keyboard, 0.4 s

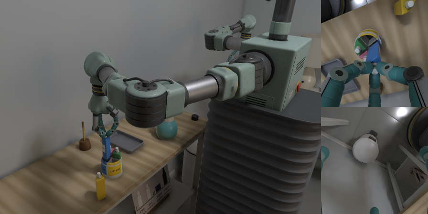R 503 428 1579, 0 100 0, -59 0 -81, 142, tips 0 -82 147, 71 41 147, -71 41 147. L -172 479 804, 1 100 1, -44 2 -90, 5, tips 0 11 145, 9 -5 145, -9 -5 145. Base. Camera 657, 2 42 91, 100 -4 0

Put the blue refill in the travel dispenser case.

L> f8 x5
